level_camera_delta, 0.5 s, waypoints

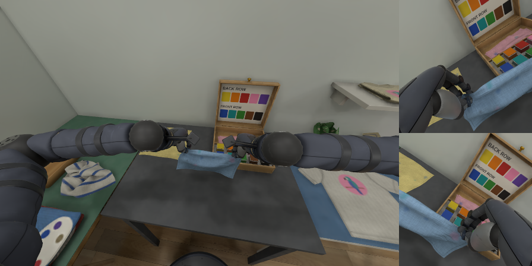R 133 389 310, -15 98 10, 8 -9 99, 0, tips 14 48 121, 22 52 124, 4 55 125, -10 43 56, -22 42 51. L -53 389 334, 17 98 6, -18 9 -98, 0, tips 17 -46 121, 24 -58 126, 3 -50 121, -10 -43 56, -22 -42 51. Base. Head 5 42. Camera 1371, 0 67 74, 100 0 0

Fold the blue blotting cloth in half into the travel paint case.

R512486506500500500500t505521488i498487494m501486492r500499501l501499501 L512486508502501499500t502475487i496520492m501509496r500500501l500500500 B500500500 E500500
